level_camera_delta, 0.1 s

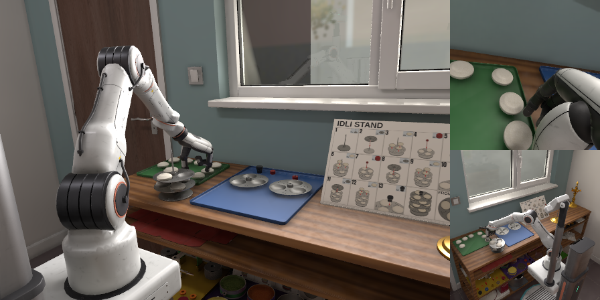R -143 445 1390, -9 98 19, 90 0 43, 43, tips 21 22 176, 22 111 178, 9 62 106, -14 57 94, -30 55 85. Base. Camera 1312, -1 25 97, 100 6 0

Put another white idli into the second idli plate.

R500515500500500500501t500500500i500499500m500500500r500500500l501500500
